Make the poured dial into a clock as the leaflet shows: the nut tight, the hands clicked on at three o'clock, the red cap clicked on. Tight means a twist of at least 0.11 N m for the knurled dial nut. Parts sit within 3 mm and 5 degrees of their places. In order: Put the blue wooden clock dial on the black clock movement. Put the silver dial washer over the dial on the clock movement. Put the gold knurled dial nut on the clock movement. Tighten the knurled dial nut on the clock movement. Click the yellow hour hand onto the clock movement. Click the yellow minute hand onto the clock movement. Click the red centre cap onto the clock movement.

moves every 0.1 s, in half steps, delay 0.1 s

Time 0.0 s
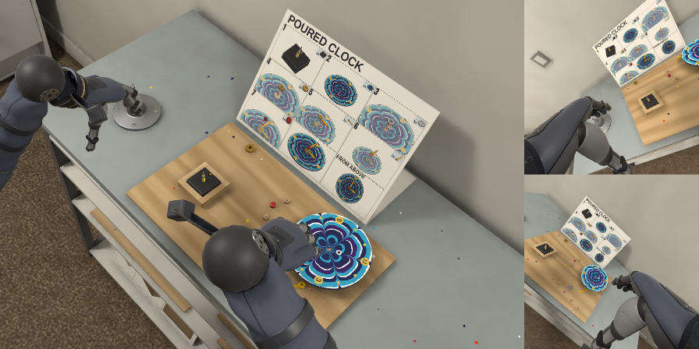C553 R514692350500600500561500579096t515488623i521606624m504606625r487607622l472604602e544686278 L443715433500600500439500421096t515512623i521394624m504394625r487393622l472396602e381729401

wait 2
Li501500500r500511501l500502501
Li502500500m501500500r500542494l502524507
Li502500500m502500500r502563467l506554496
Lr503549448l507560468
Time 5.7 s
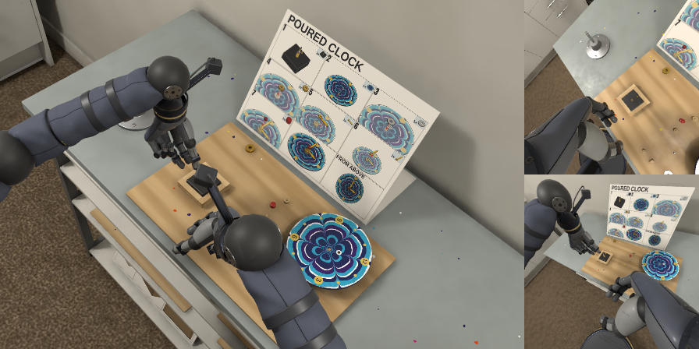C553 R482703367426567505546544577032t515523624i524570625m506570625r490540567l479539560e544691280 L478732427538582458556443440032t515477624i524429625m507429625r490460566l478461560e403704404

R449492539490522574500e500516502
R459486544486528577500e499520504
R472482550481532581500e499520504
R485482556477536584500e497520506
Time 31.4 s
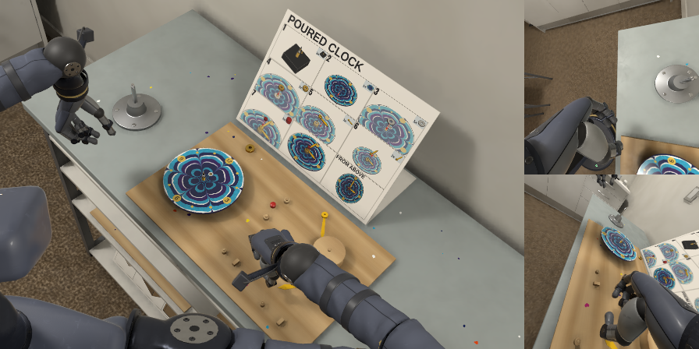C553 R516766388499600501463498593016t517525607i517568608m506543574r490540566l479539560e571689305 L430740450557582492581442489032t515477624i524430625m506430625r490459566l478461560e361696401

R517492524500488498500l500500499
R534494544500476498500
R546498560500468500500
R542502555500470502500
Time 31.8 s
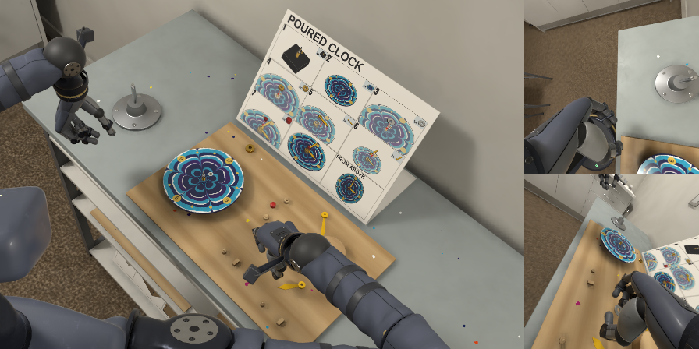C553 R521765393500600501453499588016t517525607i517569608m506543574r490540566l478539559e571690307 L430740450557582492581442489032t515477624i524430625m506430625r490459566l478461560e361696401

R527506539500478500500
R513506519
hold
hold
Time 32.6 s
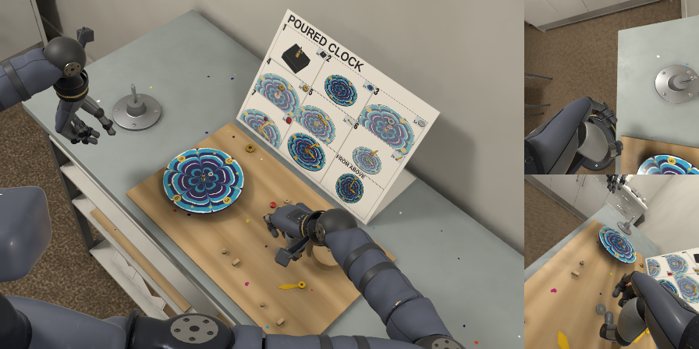C553 R527767402499600501440499580016t517525607i517569608m506543574r490540566l478539559e572694313 L430740450557582492581442489032t515477624i524430625m506430625r490459566l478461560e361696401

R500532498
R500530500
R500524498
R500512498
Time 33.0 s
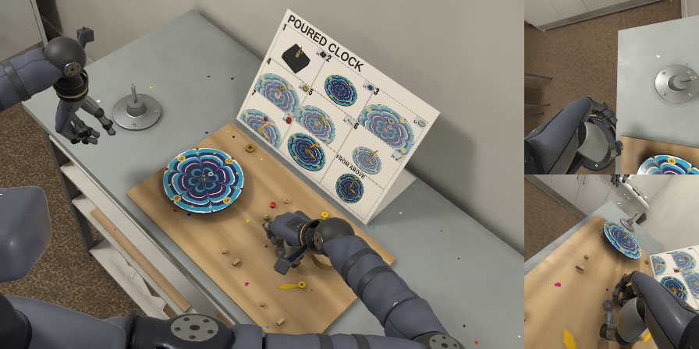C553 R527773401499600501440499580016t517525607i517569608m506543574r490540566l478539559e571695315 L430740450557582492581442489032t515477624i524430625m506430625r490459566l478461560e361696401

hold
R500500500
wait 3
R500500500
hold
hold
R500502500
Rt499499499
hold
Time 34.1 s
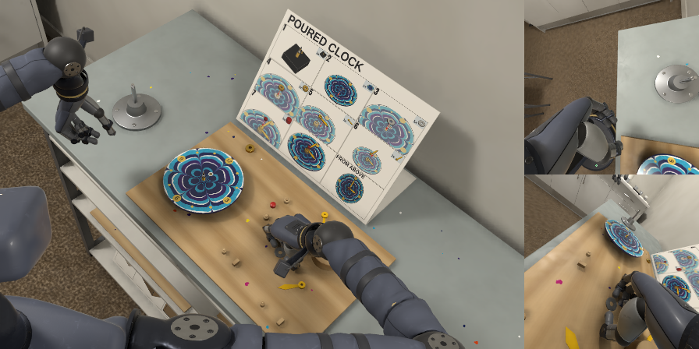C553 R527775401500600501440499580017t517525606i517569607m506543574r490540566l478539559e571696315 L430740450557582492581442489032t515477624i524430625m506430625r490459566l478461560e361696401

R500502500
hold
Rt500500501
Rt501503501i500496501
Rt501504501
Rt501505500i501495500
Ri501495500
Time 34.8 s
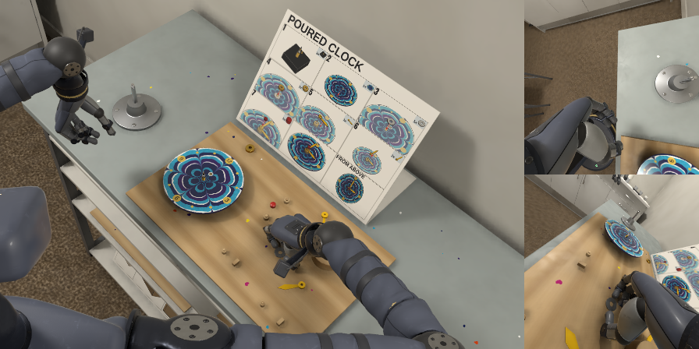C553 R527775401499600501440499580012t517528607i518565608m506543574r490540566l478539559e571696315 L430740450557582492581442489032t515477624i524430625m506430625r490459566l478461560e361696401

Ri500495500
Rt500499500i499500500
Rt500500499i500498499m500500499r500500499
Rt500502498i501497498m500500497r500500497l501500497
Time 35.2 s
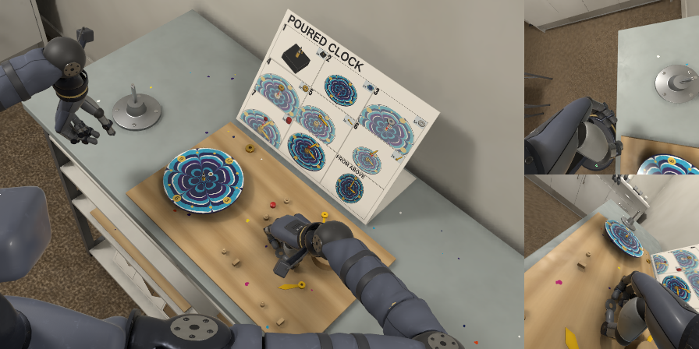C553 R527775401499600501440499580011t517528607i518564608m506543574r490540566l478539559e571696316 L430740450557582492581442489032t515477624i524430625m506430625r490459566l478461560e361696401

R500502500t500502499
Rt500503499i501495499m500500497r500500497
Rm500500497r500500497l500500498
Rm500500497r500500497l500500498
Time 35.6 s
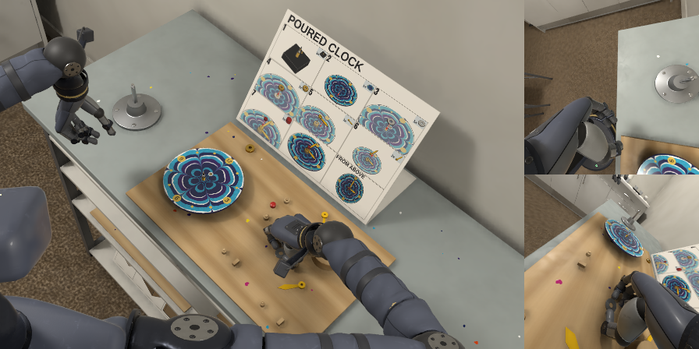C553 R527775401500600501440499580010t518529606i518564608m506543570r490540563l479539556e571696316 L430740450557582492581442489032t515477624i524430625m506430625r490459566l478461560e361696401

Rm500500497r500500497l500501498
hold
Rm500500497r500501498l500501498
hold
hold
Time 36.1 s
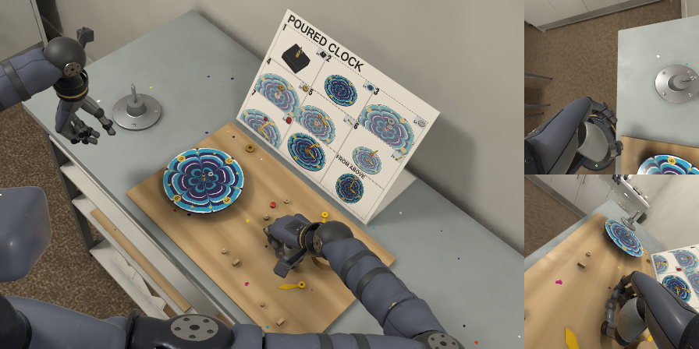C553 R527775401500600501440499580010t518529607i518564608m506544566r490540559l479540554e571696316 L430740450557582492581442489032t515477624i524430625m506430625r490459566l478461560e361696401

R500498500m500501499r499501499l500501499
R500492500
R500486500
R498480500
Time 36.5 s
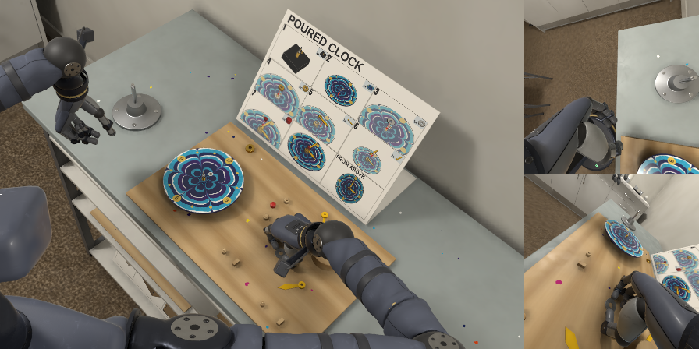C553 R527775401500600501440499580010t518529607i518564608m506544564r490542558l478541552e571696315 L430740450557582492581442489032t515477624i524430625m506430625r490459566l478461560e361696401

R498466500
R498452500
R495436505
R484430514
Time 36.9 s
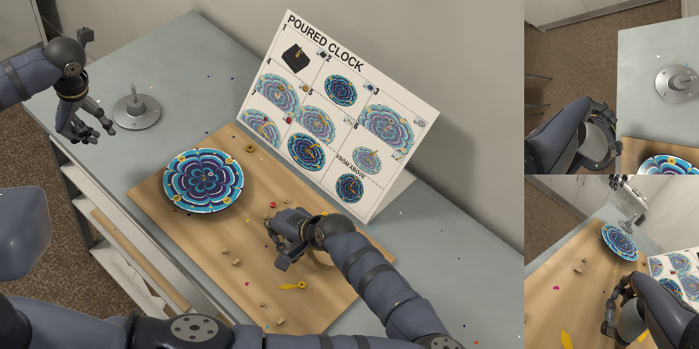C553 R527768401500600501440499580010t518529607i518564608m506544564r490542558l478541552e571694313 L430740450557582492581442489032t515477624i524430625m506430625r490459566l478461560e361696401

R461446538
R439470558
R427488574e492536594
R420496579
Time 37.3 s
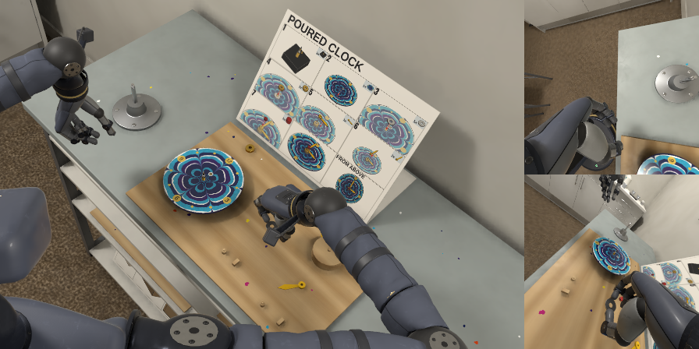C553 R519757408499600501440499580010t518529607i518564608m506544564r490542558l478541552e571697320 L430739449557582492581442489032t515477624i524430625m506430625r490459566l478461560e361696401

R416498580
R415500578
R418500579
R419500577
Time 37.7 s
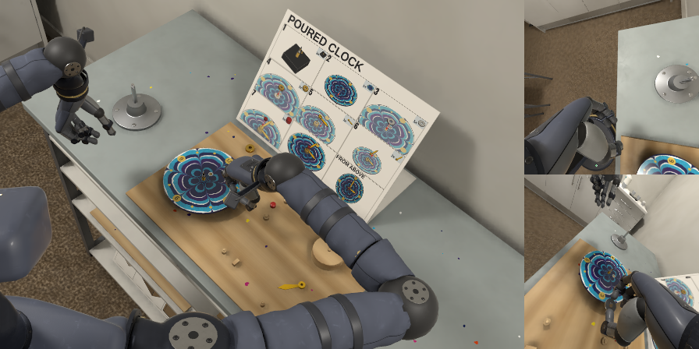C553 R502756426499600500440500580010t518529607i518564608m506544564r490542558l478541552e565704343 L430740450557582492581442489032t515477624i524430625m506430625r490459566l478461560e361696401

R427500570
R439502557
R464512535
R486520514
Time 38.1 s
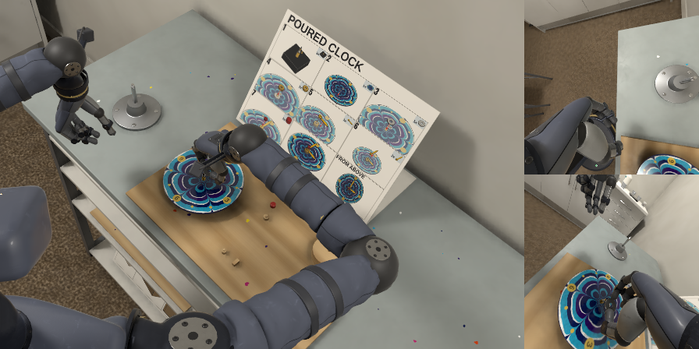C553 R485757442500600500440500580010t518529607i518564608m506544564r490542558l478541552e553710364 L430740450557582492581442489032t515477624i524430625m506430625r490459566l478461560e361696401

R496516503
hold
hold
hold
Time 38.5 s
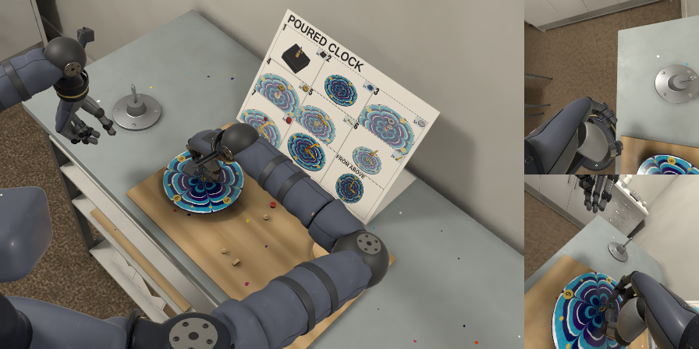C553 R484759443499600501440499580010t518529607i518564608m506544564r490542558l478541552e553711364 L430740450557582492581442489032t515477624i524430625m506430625r490459566l478461560e361696401

R502502498
R502504498
R502508498
R500512500
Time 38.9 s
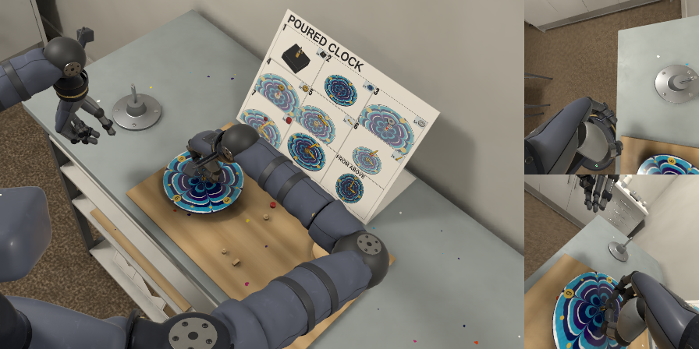C553 R484760442500600501440499580010t518529607i518564608m506544564r490542558l478541552e553711364 L430740450557582492581442489032t515477624i524430625m506430625r490459566l478461560e361696401

R500514500
R500514500
R500514500e500498500
R500514500
